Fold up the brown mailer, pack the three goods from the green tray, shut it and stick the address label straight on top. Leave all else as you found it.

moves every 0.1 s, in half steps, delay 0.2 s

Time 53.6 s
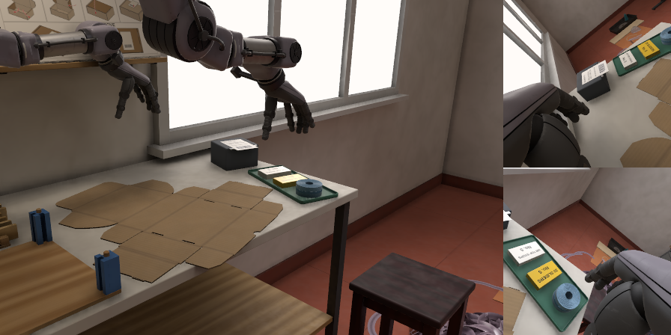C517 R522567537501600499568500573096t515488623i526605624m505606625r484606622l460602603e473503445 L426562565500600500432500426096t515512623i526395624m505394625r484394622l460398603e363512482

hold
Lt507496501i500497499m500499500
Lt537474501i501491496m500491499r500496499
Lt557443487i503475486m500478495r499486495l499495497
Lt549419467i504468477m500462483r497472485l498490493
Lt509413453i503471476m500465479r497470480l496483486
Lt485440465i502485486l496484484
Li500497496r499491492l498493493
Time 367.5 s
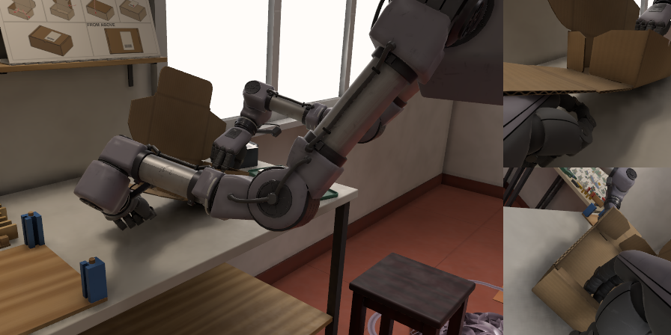C517 R488604554479597491450481416036t515521624i523573625m505572625r489540566l473538559e572559535 L452608479542586529545508411000t533422594i526394624m505460564r489462559l473463554e516564416

L502514492494484490500
L495524487
L483524476498498500500
L474512461498500502500
L468504450
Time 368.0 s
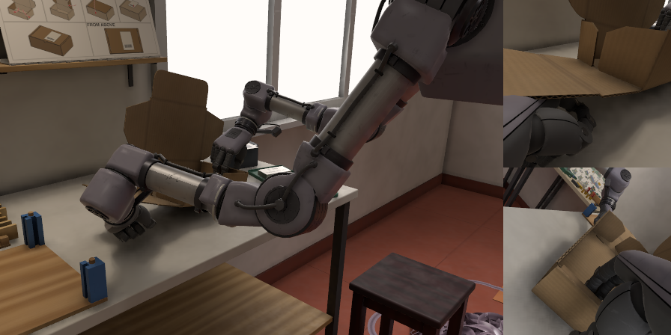C517 R488604554479597491450481416036t515521624i523573625m505572625r489540566l473538559e572559535 L451613476545584530555501416000t533422594i526394624m505460564r489462559l473463554e517565414

L465502445498500502500
L468500450495500503500
L471496457495500505500
L471496457493500505500
L471496457491500504500
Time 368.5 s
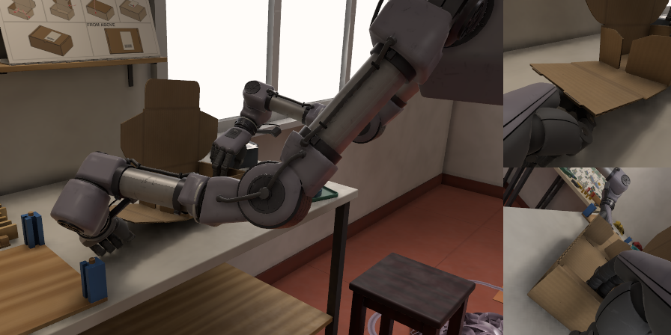C517 R488604554479597491450481416036t515521624i523573625m505572625r489540566l473538559e572559535 L442614461543586527555499416000t533422594i526394624m505460564r489462559l473463554e511559409

L477482466493500505500
L488460481495500505500
L494448489495500503500
L496444491495500503500i501495497
L495454493i501495497
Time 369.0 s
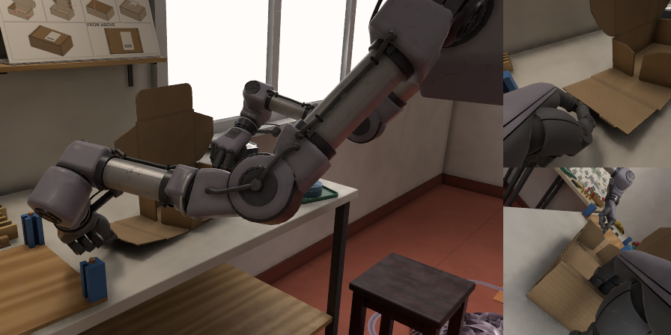C517 R488604554479597491450481416036t515521624i523573625m505572625r489540566l473538559e572559535 L437605454539589522555496417000t533422594i526394624m505460564r489462559l473463554e508556405

Li500496498
L500496500
hold
hold
hold
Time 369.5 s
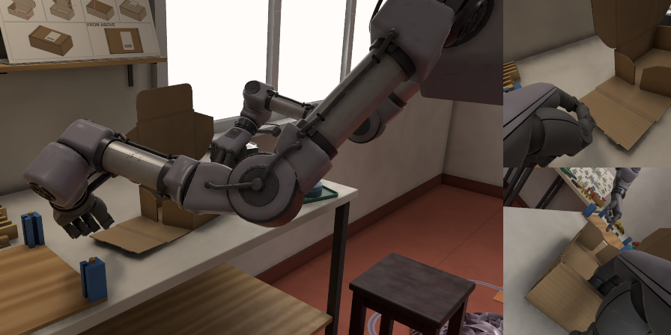C517 R488604554479597491450481416036t515521624i523573625m505572625r489540566l473538559e572559535 L437600453539590521555496417000t533422594i526394624m505460564r489462559l473463554e508556402

hold
R500500498
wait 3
R500500498501500496500t500503500i500496500m500497501 L502498498502508511500
R501498494502500492500t500505500i500495500m500496501 L507496497505516524500
R502498492500502490500i500495500m500495500 L509496498506520528500
R501498494500502490500t500504500i499495500m500494500 L509496498504520528500
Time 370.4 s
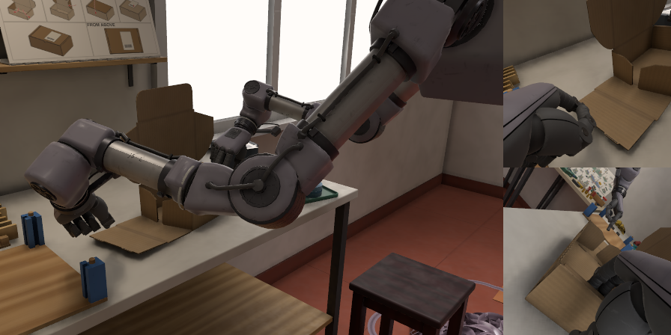C517 R488603553482598491449483415031t515524624i522570625m505570626r489540566l473538559e571559534 L437600453532592521550502414000t533422594i526394624m505460564r489462559l473463554e510556400

R501498496502500490500t500504500i500495500 L506494499504520528500
R501498494502500490500t500504500m500497500 L505494497506520528500
R502498492502502492500t501509498i500495499m500495498r500500499 L507494497507518526500
R502498492502502492500t499500500i500499500m500499500r500500501 L507494497506518528500
R501500494502500490500t500499500i500501500m500501500 L506492499506518528500
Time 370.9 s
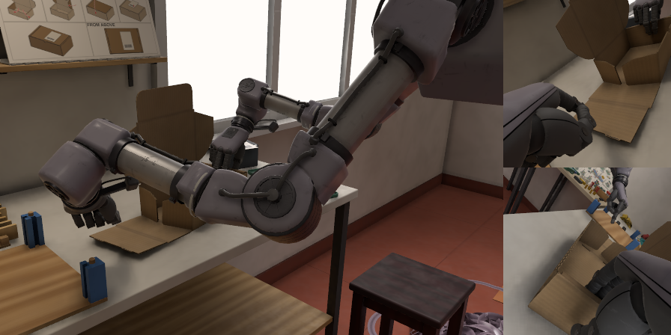C517 R488603551490599493447489416016t515531624i522563625m505563625r489540566l473538559e569557532 L438599452511597521531517406000t533422594i526394624m505460564r489462559l473463554e514557393

R501498496502500490500t499498501i500499500m500500501r500500501 L504492499505518526500
R500500498t500503500i500495500m500495500 L502496500503512515500
Rt500504500m500495500
R500504500t500505500i500495500m500495500
Ri500495500m500495500
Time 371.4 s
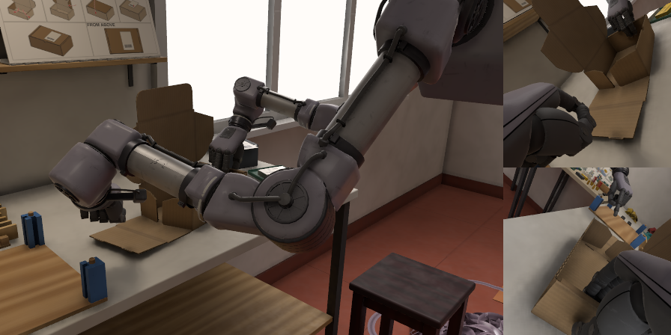C517 R489603550496600494446493416010t515533624i521559625m505559625r489540566l473538559e567556531 L438597452496597524515524404000t533422594i526394624m505460564r489462559l473463554e517557389

Rt500499500i500495500m500497500
Rt501507498i500496499m500496498
Rt503524491i499490495m500490494r500500497l500500498
R502504500t505537481i499483491m500483490
Rt506540477i498481490m500482489r500500497l500500497
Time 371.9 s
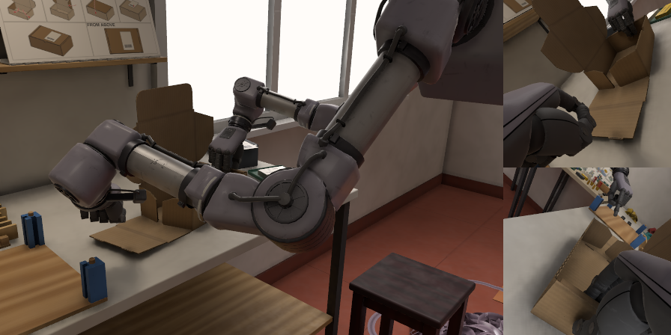C517 R489603550496600494446493416004t515536624i521555625m505555625r489540565l473538558e567556531 L438597452496597524515524404000t533422594i526394624m505460564r489462559l473463554e517557389

Rt506539478i498480490m500481489r500500497
Rl500500498
Rr500500497l500500498
Rr500500497l500500498
R500508500
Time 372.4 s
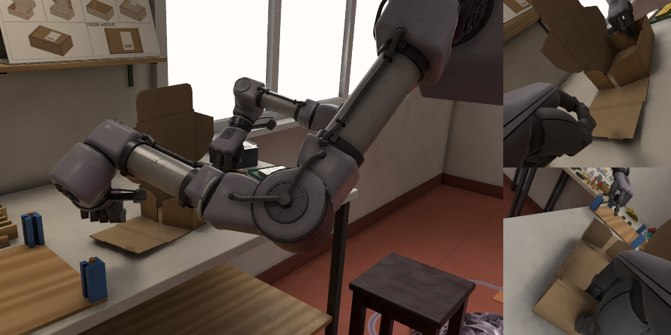C517 R489603550496600494446493416003t514537623i521555625m505555625r489540561l473538555e567556531 L438597452496597524515524404000t533422594i526394624m505460564r489462559l473463554e517557389

R500514498r500501497l500501498
R500518498
R500524498
Rr500501499l500501499
hold
hold
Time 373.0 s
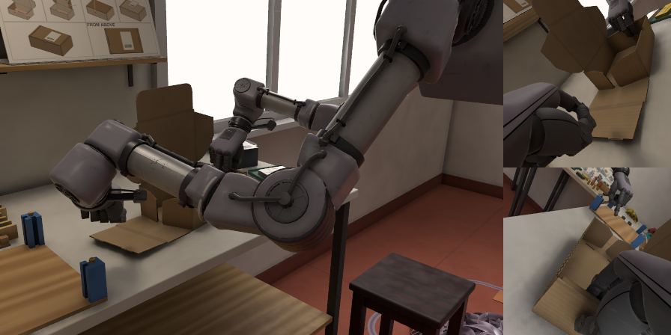C517 R489604550496600494446493416003t515537623i521555625m505555625r488542556l472539552e567556531 L439597453496597524515524404000t533422594i526394624m505460564r489462559l473463554e517557389

R504524499r500501500l500501499 L502498498
R508524502 L506498499 B502503500
R516524503 L514500503 B505506500
R521522505 L518500504 B506508500
R523522505 L521498507 B507509500
R525524508 L523500505 B508510500
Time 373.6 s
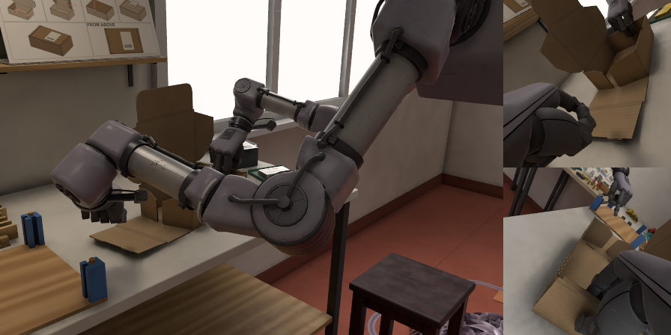C517 R489604550495600494446493416003t515537623i521555625m505555625r488543556l472540551e567558530 L439597453496597524515524404000t533422594i526394624m505460564r489462559l473463554e516558386

R525524508 L523500507 B508510500
R523522505 L521498507 B507509500
R520522504 L516498503 B506507500
R512524503 L510500502 B504505500
hold
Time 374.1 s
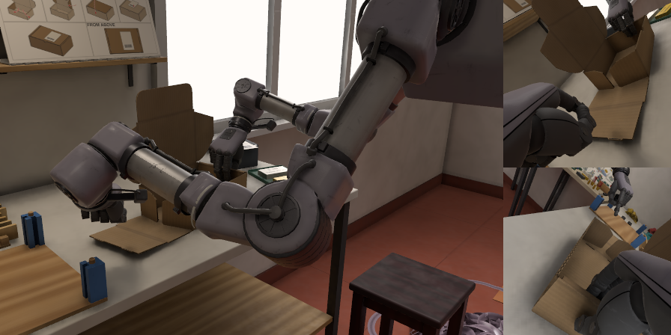C517 R489604551496600494446493416003t515537623i521555625m505555625r488543556l472540551e565561528 L438597453496597524515524404000t533422594i526394624m505460564r489462559l473463554e514559382

R502526498
R503530497
R505532497
R505534497
hold
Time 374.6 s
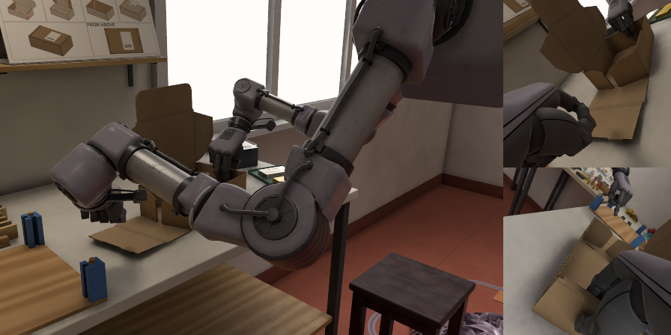C517 R488604551495600494446492416002t515537623i521555625m505555624r488543556l472540551e565561528 L438597453496597524515524404000t533422594i526394624m505460564r489462559l473463554e514559382

hold
L507500522502516500500
L514502546504530501500
L515502561504536499500
L519506555504534499500
L538524541504518499500
L560548523504500499500
